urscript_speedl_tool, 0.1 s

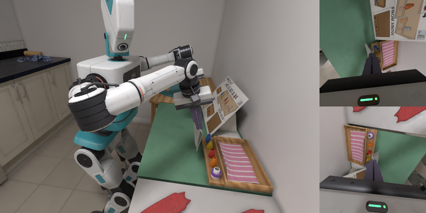R 177 360 563, 35 92 18, -93 33 13, 2. L 208 358 779, 30 93 -21, 93 -33 -13, 2. Base. Camera 577, 2 45 89, 100 -5 0

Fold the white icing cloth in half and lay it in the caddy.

speedl(in_tool([0.131, -0.170, 0.042, 0.31, -0.01, -0.10]), a=5) # right
rq_move(254) # right
speedl(in_tool([-0.095, 0.161, 0.089, -0.35, 0.04, 0.07]), a=5) # left
rq_move(249) # left
set_base([0.000, 0.000, 0.00])
